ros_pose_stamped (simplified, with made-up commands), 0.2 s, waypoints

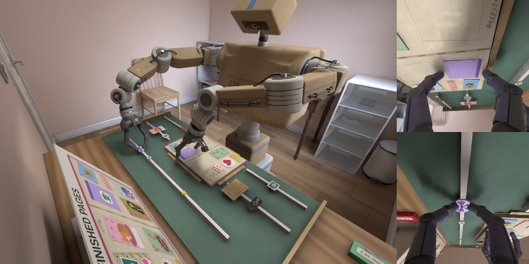R 544 -211 36, 1 43 -90, -100 1 0, 15, tips 0 -16 146, 0 16 146. L 402 -50 43, -4 -42 -91, 100 -9 0, 76, tips 0 47 146, 0 -46 147. Base. Camera 798 448 524, -58 -63 -52, -74 67 2
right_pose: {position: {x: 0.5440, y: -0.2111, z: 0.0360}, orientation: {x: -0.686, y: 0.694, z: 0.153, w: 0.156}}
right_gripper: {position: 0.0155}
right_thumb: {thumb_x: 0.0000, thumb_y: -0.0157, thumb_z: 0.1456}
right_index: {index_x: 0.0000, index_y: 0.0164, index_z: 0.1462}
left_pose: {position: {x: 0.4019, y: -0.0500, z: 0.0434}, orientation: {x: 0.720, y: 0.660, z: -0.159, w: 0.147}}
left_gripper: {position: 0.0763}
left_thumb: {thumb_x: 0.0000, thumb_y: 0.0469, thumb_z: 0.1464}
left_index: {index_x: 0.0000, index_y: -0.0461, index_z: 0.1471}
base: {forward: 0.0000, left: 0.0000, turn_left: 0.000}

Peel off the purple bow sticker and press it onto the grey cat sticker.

right_pose: {position: {x: 0.5441, y: -0.2112, z: 0.0361}, orientation: {x: -0.686, y: 0.694, z: 0.153, w: 0.156}}
right_gripper: {position: 0.0005}
right_thumb: {thumb_x: 0.0000, thumb_y: -0.0139, thumb_z: 0.1452}
right_index: {index_x: 0.0000, index_y: 0.0133, index_z: 0.1455}
left_pose: {position: {x: 0.3957, y: -0.0494, z: 0.0480}, orientation: {x: 0.719, y: 0.660, z: -0.163, w: 0.144}}
left_gripper: {position: 0.0771}
left_thumb: {thumb_x: 0.0000, thumb_y: 0.0471, thumb_z: 0.1463}
